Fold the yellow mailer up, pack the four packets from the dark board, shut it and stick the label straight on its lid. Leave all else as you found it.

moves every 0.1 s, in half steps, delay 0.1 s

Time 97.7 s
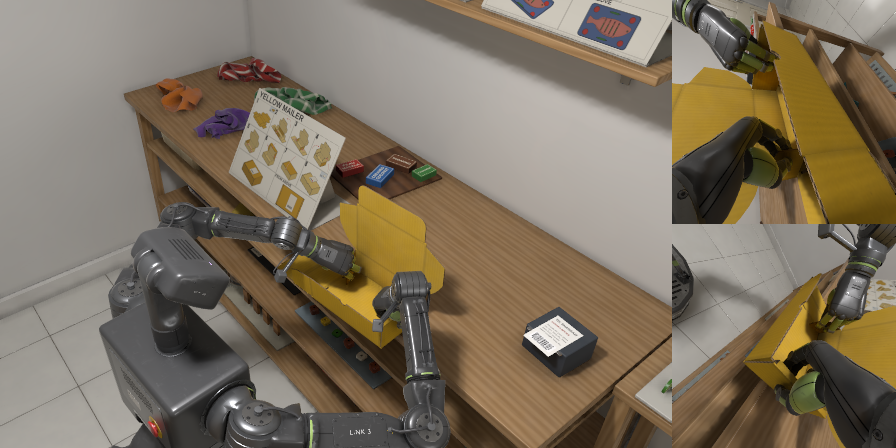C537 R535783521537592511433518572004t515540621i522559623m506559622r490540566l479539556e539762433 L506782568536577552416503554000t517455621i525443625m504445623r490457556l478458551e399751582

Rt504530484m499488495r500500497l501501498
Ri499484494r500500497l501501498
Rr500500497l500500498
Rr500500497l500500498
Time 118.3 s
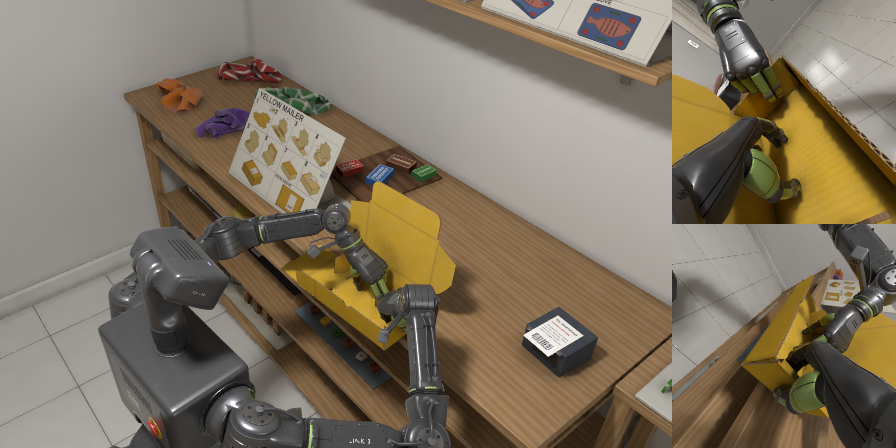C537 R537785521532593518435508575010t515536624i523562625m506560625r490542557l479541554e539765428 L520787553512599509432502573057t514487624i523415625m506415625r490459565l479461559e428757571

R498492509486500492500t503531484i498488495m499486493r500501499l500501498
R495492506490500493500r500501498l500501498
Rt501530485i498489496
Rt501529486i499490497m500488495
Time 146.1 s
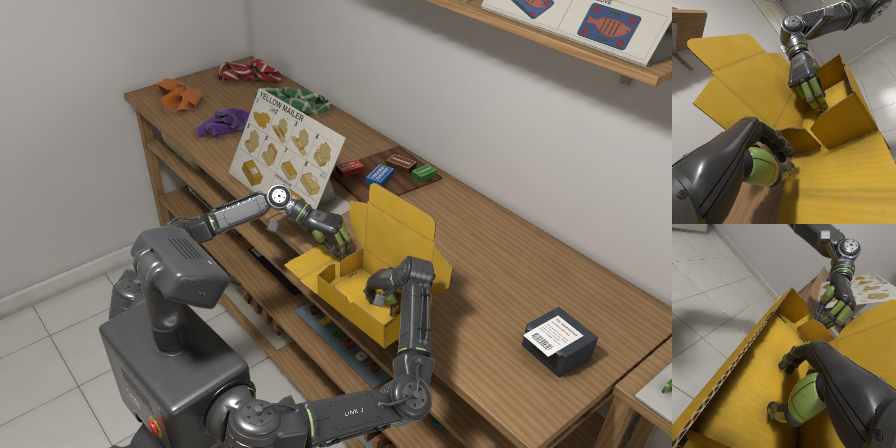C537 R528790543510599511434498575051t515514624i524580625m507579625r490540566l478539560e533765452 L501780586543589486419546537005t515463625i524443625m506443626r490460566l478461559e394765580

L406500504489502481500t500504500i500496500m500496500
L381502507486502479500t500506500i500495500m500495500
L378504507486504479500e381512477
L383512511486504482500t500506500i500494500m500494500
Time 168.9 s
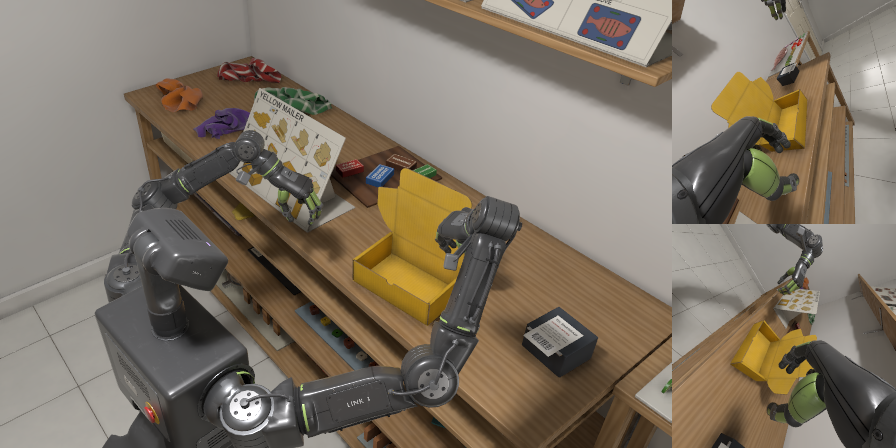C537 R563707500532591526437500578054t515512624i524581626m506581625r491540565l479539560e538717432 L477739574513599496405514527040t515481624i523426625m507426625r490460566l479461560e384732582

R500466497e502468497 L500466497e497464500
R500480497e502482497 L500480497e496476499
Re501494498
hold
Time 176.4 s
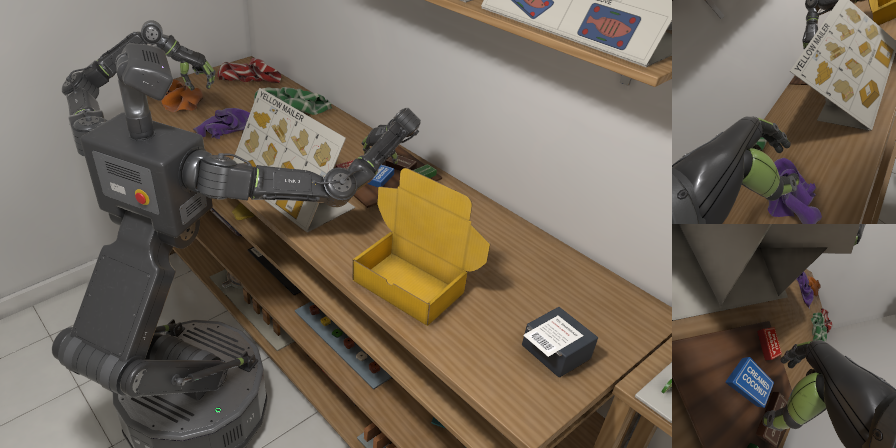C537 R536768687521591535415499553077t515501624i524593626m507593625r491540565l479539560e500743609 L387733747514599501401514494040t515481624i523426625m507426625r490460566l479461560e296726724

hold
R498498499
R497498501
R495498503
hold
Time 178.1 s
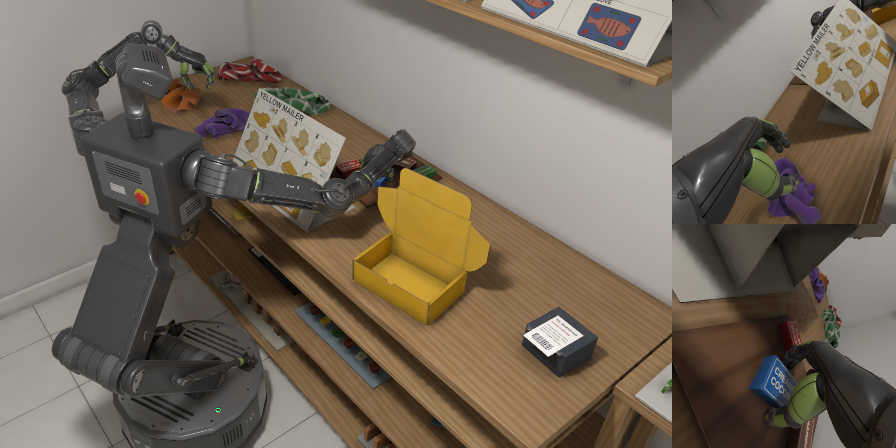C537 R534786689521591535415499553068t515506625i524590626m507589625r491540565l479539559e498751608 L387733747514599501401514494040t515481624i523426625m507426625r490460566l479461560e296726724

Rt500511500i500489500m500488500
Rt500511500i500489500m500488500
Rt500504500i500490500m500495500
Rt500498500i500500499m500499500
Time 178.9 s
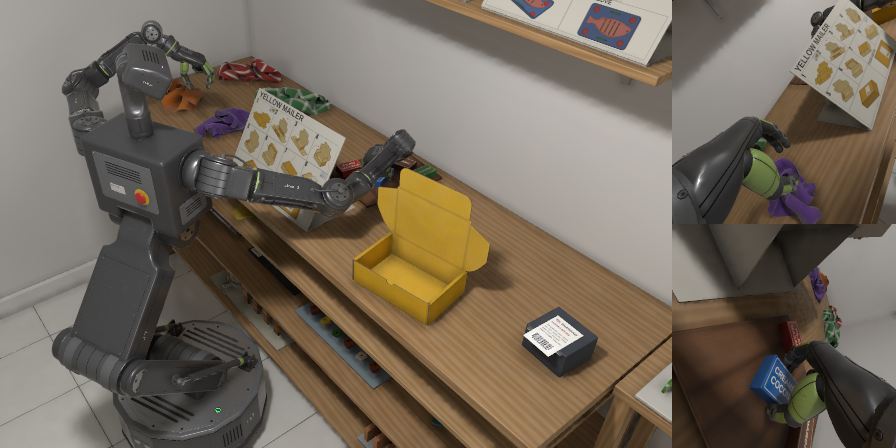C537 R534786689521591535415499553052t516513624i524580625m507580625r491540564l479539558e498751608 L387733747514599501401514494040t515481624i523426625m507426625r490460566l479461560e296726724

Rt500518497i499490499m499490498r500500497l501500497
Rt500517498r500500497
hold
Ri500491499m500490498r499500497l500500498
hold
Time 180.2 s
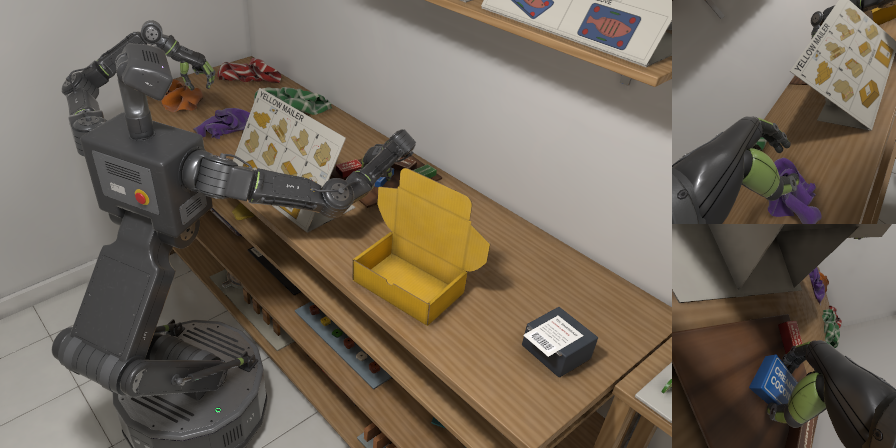C537 R534786689521591535415499553051t515513624i524579625m506579625r490541557l479540552e498751608 L387733747514599501401514494040t515481624i523426625m507426625r490460566l479461560e296726724

R499478497 L481464441
R497458497 L474448414
R497432497 L470442404
R503416499500504500500 L477456427
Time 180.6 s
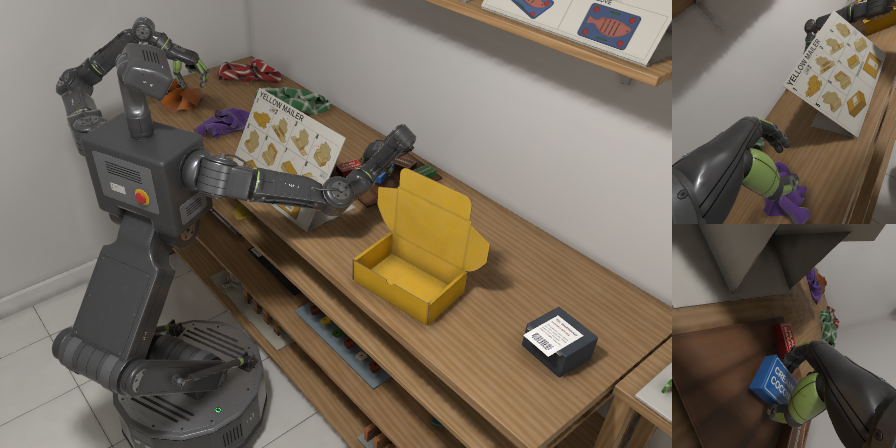C537 R534780689521591535415499553051t515513624i524579625m506579625r490542556l478541551e499750608 L383725734514599501401514493040t515481624i523426625m507426625r490460566l479461560e292724722

R510410503498510499500 L488480467
R513402506499518497500
R514388509499524497500e505448510
R511380504499530497500t501518498r500501500l500501500
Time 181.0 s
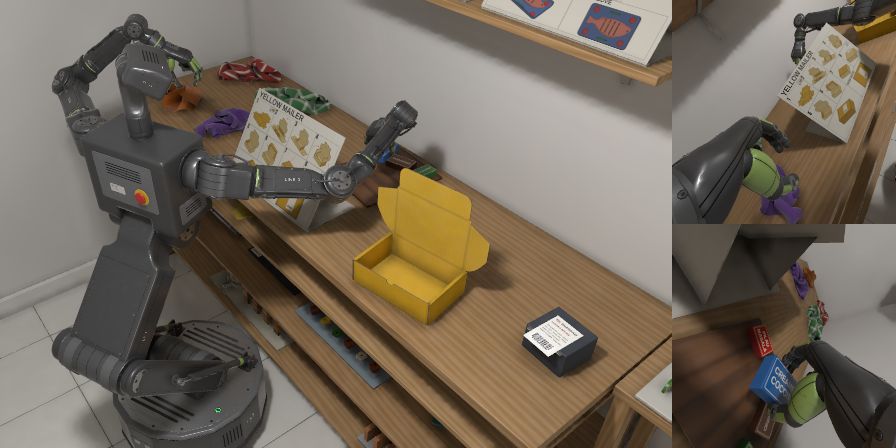C537 R537760690525591532421501561051t515513624i524579625m506579625r490542556l478541551e500742611 L381722727514599501401514493040t515481624i523426625m507426625r490460566l479461560e290722721

R507376498499532497500
R500378494499534497500 L497496497
R492382491498538499500
R483388488498544499500
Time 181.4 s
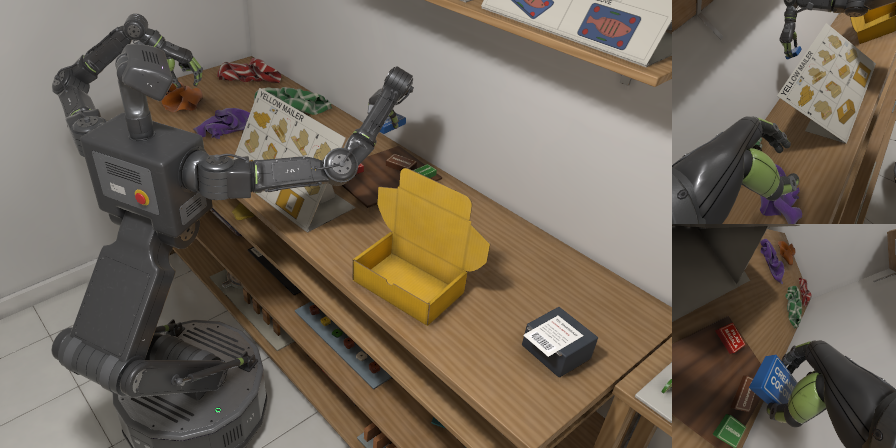C537 R539734689533591523438502579051t515513624i524579625m506579625r490543556l478542551e501730613 L381721727514599501401514494040t515481624i523426625m507426625r490460566l479461560e290722721

R473392481500548500500
R461400470501550498500
R454410462500552500500
R449418456502554501500e499464483
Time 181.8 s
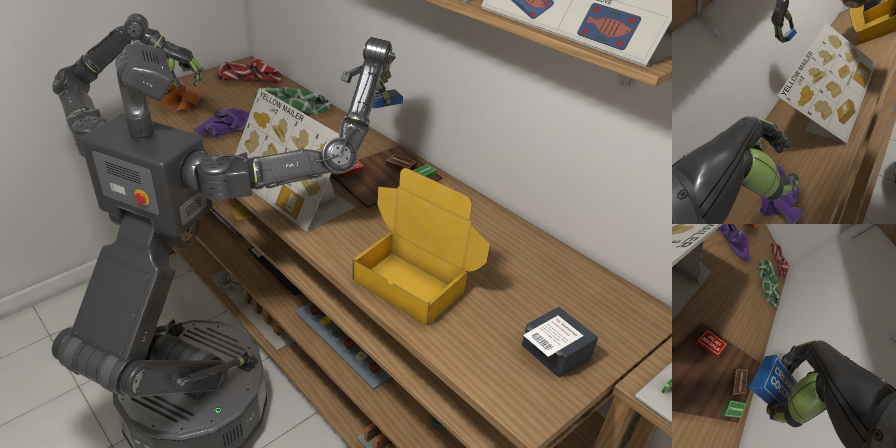C537 R531710683540591508475503597051t515513624i524579625m506579625r490543556l478542551e501719612 L381722727514599501401514494040t515481624i523426625m507426625r490460566l479461560e290722721

R447422451502556501500e497460484
R451426450504552501500e495454484
R458432455504546501500e492448480
R473450466502532501500e492456487
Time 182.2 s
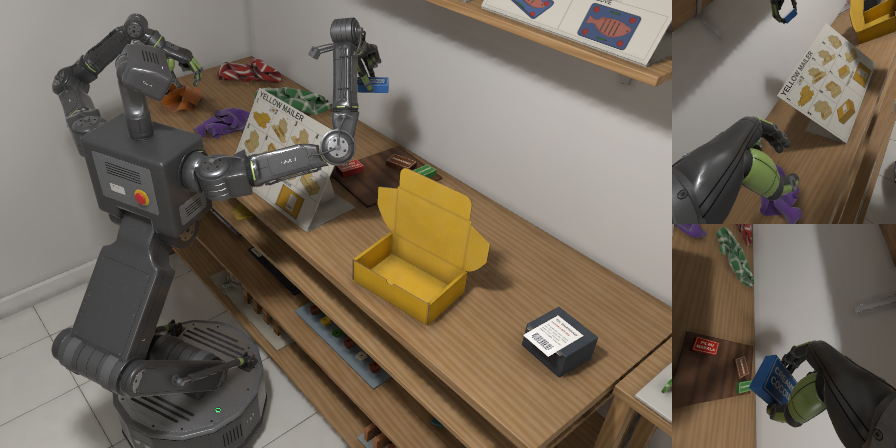C537 R522695672540591495513500599051t515513624i524579625m506579625r490543556l478542551e500709608 L381721727514599501401514494040t515481624i523426625m507426625r490460566l479461560e290722721

R489476484502514501500e496480494
R497492497
hold
L499498497
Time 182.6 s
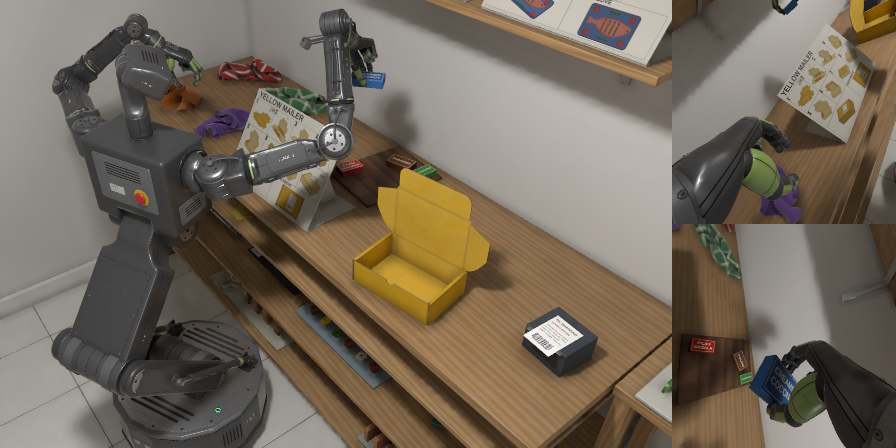C537 R520692670540592493519499598051t515513624i524579625m506579625r490543556l478542551e499707607 L381722727514599501401514494040t515481624i523426625m507426625r490460566l479461560e290722721

hold
hold
R497498497498500499500t502519497 L494498498
R497498497
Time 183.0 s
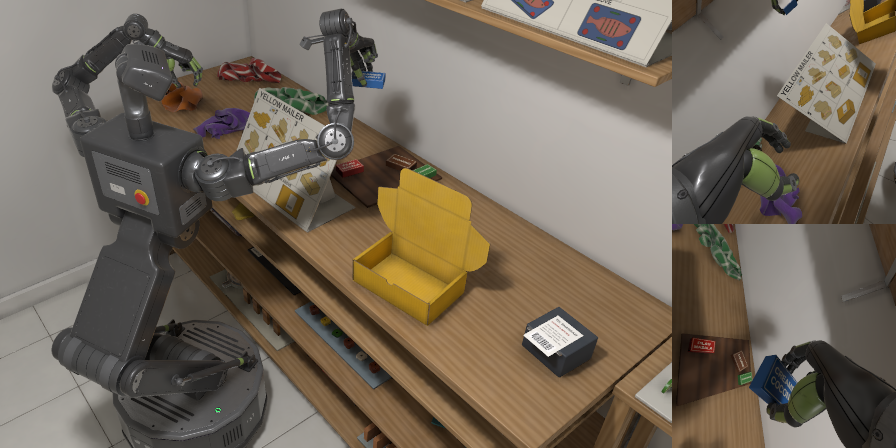C537 R520692670540591493519499598051t515513624i524579625m506579625r490543556l478542551e499707607 L381722727514599501401514494040t515481624i523426625m507426625r490460566l479461560e290722721

L496498499
hold
hold
B500500497
B499498487
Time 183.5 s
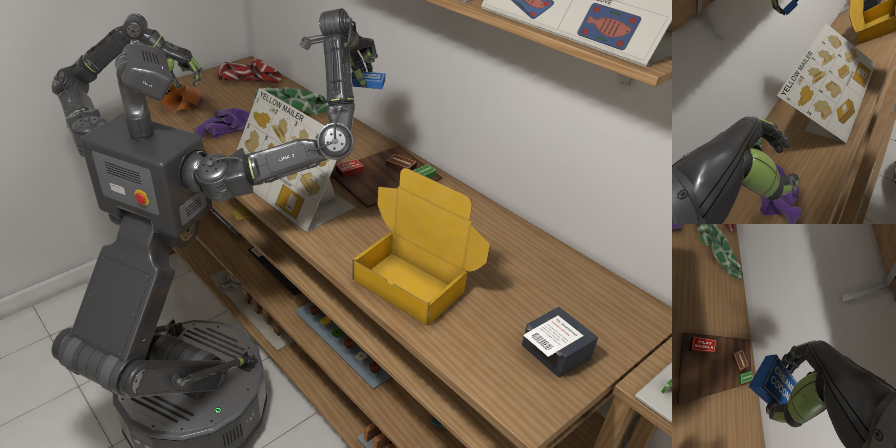C537 R520692670540591492519500598051t516513624i524579625m506579625r490543556l478542551e499707607 L381721727514599501401514494040t515481624i523426625m507426625r490460566l479461560e290722721

B497494473
B495490459
R503498490502500501500 B494488447
B493486438
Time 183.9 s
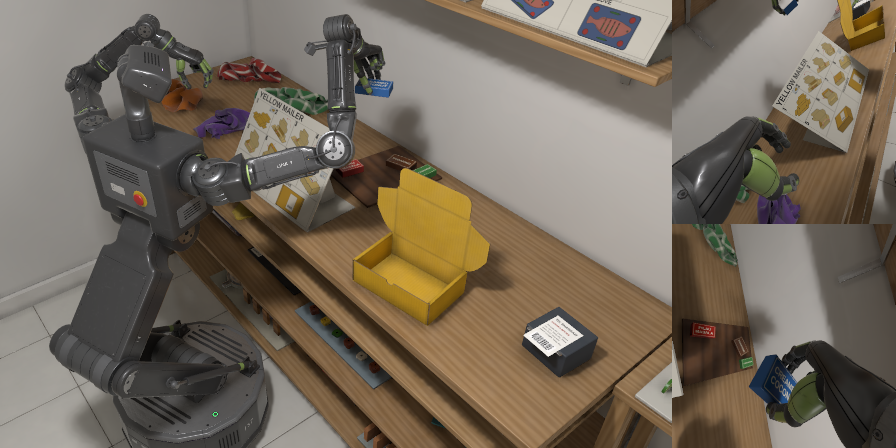C537 R526692654539591488528500596051t516513624i524579625m506579625r490543556l478542551e500707596 L392722723514599499401514503040t515481624i523426625m507426625r490460566l479461560e299722724

B492485431
R498498500 B491484427
B491484426
B492484429
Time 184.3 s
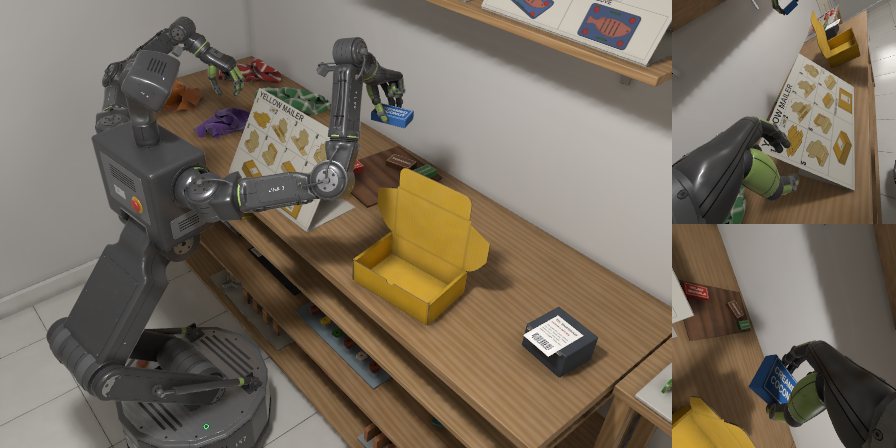C537 R535692613536591481548500588051t516513624i524579625m506579625r490543556l478542551e497707563 L419722709513599497404514524040t515481624i523426625m507426625r490460566l479461560e327722730

Rt500518497 B492485434
B493487441
B495489451
B496492464
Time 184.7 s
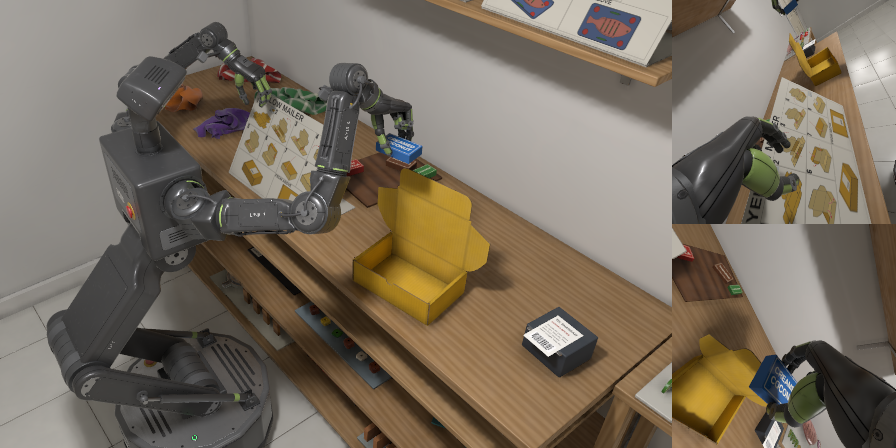C537 R535692572531592474565500576051t516513624i524579625m506579625r490543556l478542551e485707528 L441721690512599494411513543040t515481624i523426625m507426625r490460566l479461560e359722730

B497495478
hold
hold
hold
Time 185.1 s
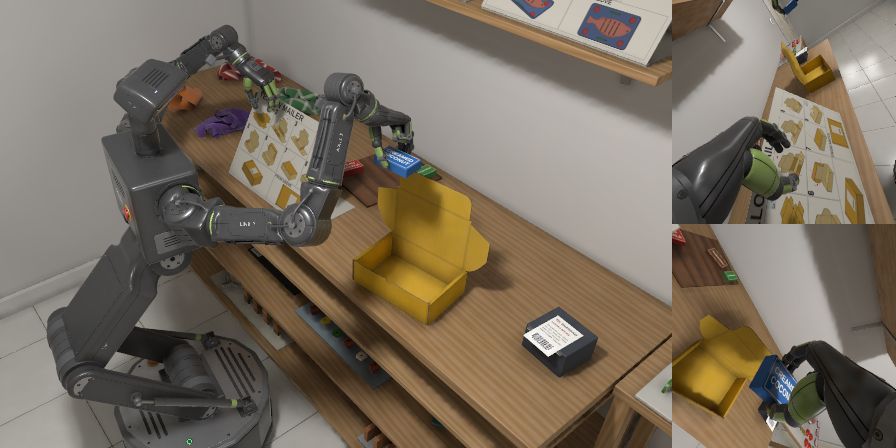C537 R533692564530592473568500573051t516513624i524579625m506579625r490543556l478542551e482707522 L444721686512599494413513547040t515481624i523426625m507426625r490460566l479461560e364722729

hold
hold
hold
hold
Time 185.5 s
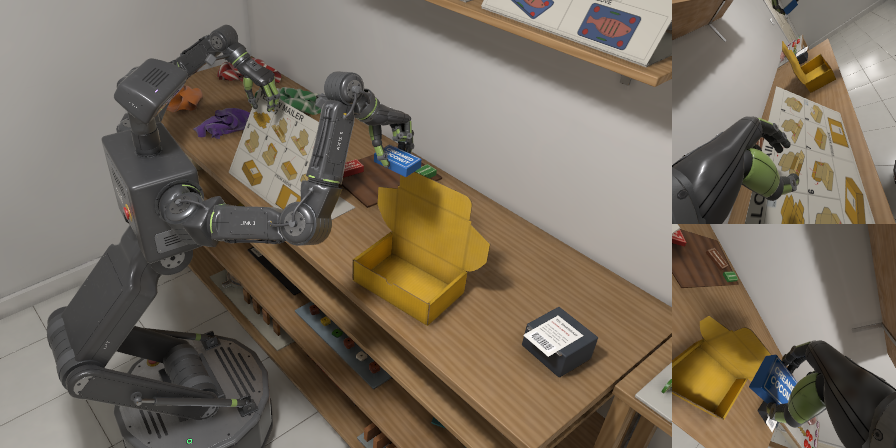C537 R534692565530591473568500573051t516513624i524579625m506579625r490543556l478542551e482707522 L444722687512599494412514546040t515481624i523426625m507426625r490460566l479461560e364722729

hold
R500502500
R512532497497502503500e493512481
R525568492495504503500e493526471
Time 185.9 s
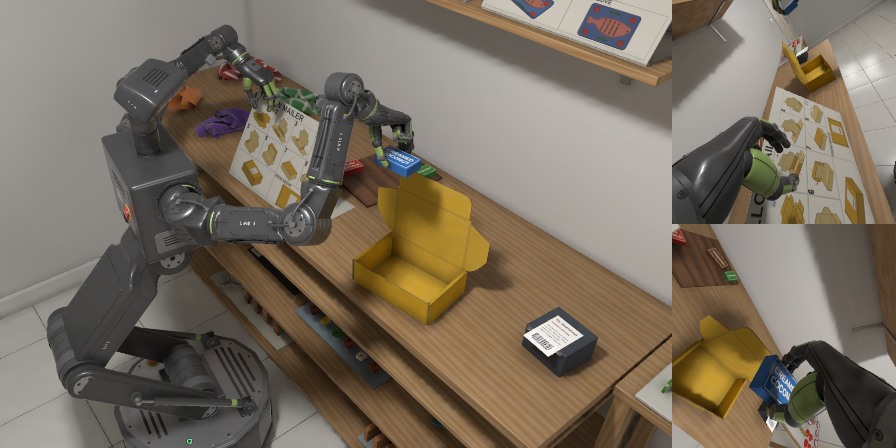C537 R534693565530591472568500573051t516513624i524579625m506579625r490543556l478542551e482707522 L444721687512599494412514546040t515481624i523426625m507426625r490460566l479461560e364722729

R532596486495504505500e491546463
R533612482497502505500e488554458
R529616476497502503500
R525614475
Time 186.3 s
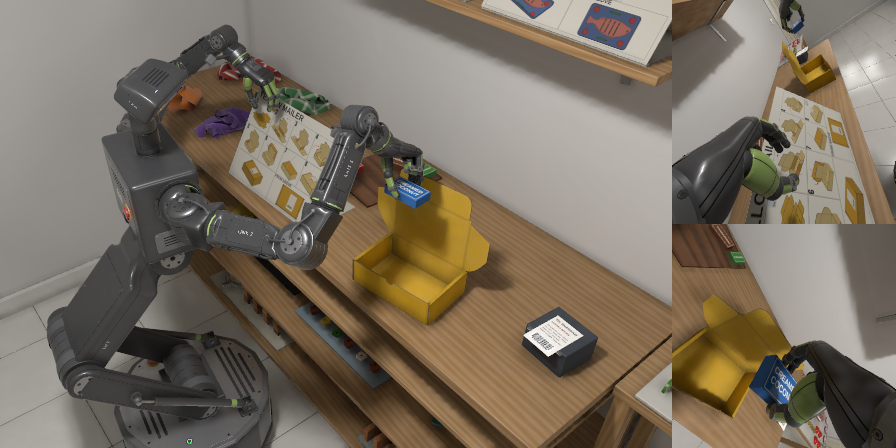C537 R542719561525591468570506571051t516513624i524579625m506579625r490543556l478542551e479718512 L445721687512599494412514546040t515481624i523426625m507426625r490460566l479461560e364722729

R523614478501500498500
R526614481503498497500
R531614484503498497500
R535612490503498495500
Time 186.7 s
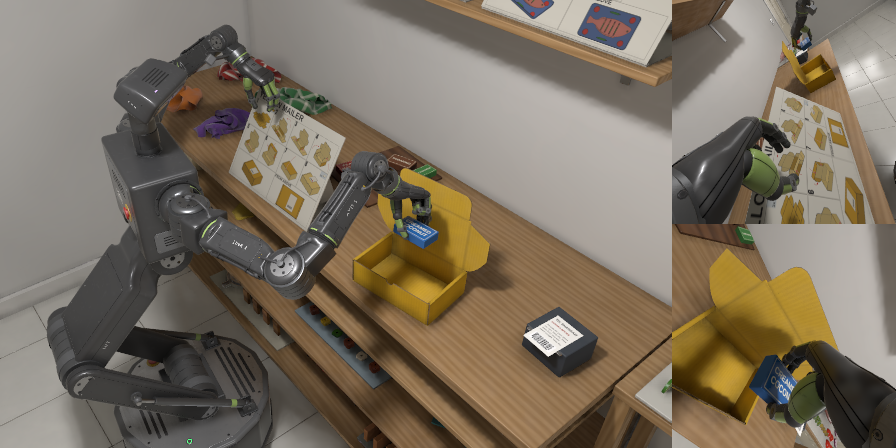C537 R548744557526591469569504572051t516513624i524579625m506579625r490543556l478542551e473727503 L444721686512599494412514546040t515481624i523426625m507426625r490460566l479461560e364722729

R534602494505498495500
R528584497505498495500
R516546500
R504512501
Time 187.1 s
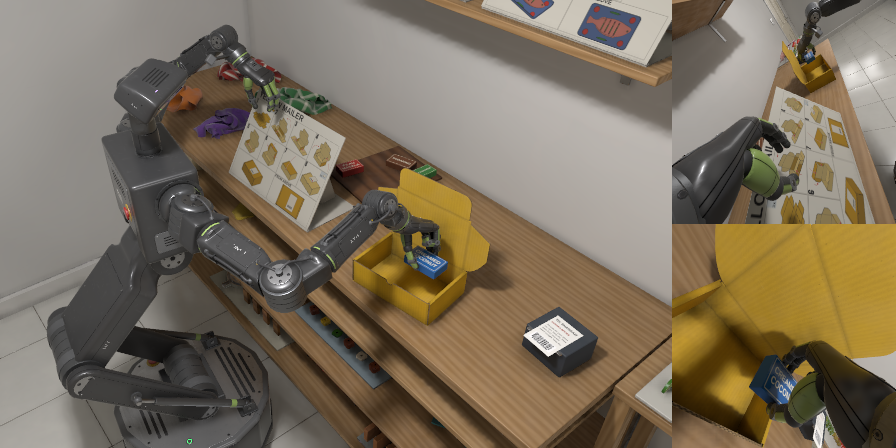C537 R554762556529591472569501573051t516513624i524579625m506579625r490543556l478542551e471731500 L445722686512599494412514546040t515481624i523426625m507426625r490460566l479461560e364722729

hold
hold
R497536503
R495576505
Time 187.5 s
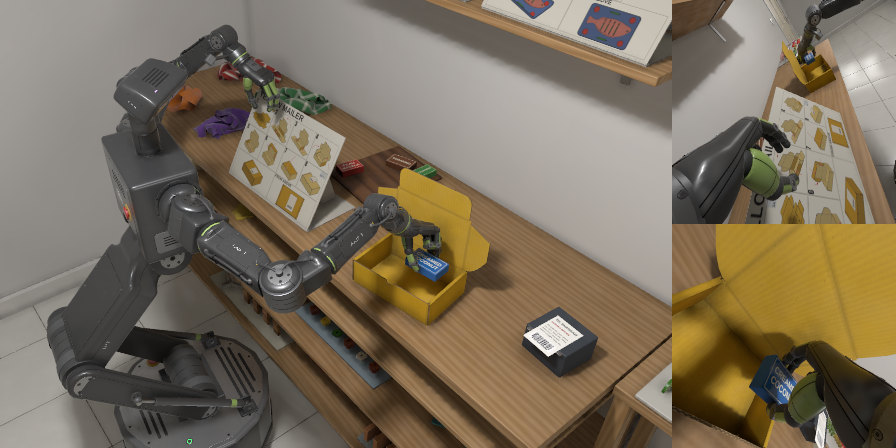C537 R555763556530591472568500573051t516513624i524579625m506579625r490543556l478542551e471732500 L444721686512599494412514546040t515481624i523426625m507426625r490460566l479461560e364722729

R495594503t499518498
R498588500
R498572500
R496548501
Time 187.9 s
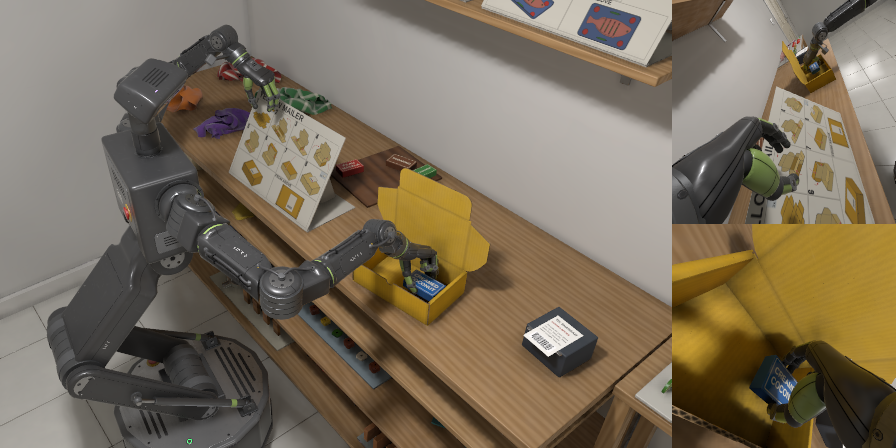C537 R554785556529591472568500573051t514513624i524579625m506579625r490543556l478542551e470736500 L445721686512599494412514546040t515481624i523426625m507426625r490460566l479461560e364722729

R496524501
Rt501513499i499495500m500493499
Rt500504500i500498500m500498500
Rt500499500i500501500m500501500
Rt500497500i500503500m500503500
